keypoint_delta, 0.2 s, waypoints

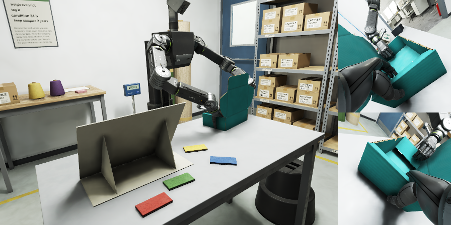R 260 467 1206, -1 100 -2, 71 2 70, 7, tips 14 28 104, 17 47 104, 4 49 104, -10 46 101, -23 48 92. L 427 424 1358, -12 98 -13, 70 17 69, 39, tips 13 -13 104, 17 -63 105, 3 -66 105, -10 -62 102, -23 -64 92. Base. Camera 1281, -2 29 96, 100 5 0

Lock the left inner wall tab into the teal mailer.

R499506499505501506494500495t500510497i500499500m500501500r500499500l500500500 L497517494495496497525508527t501483497i500508499m500504500r500502499l500503500 B500500500
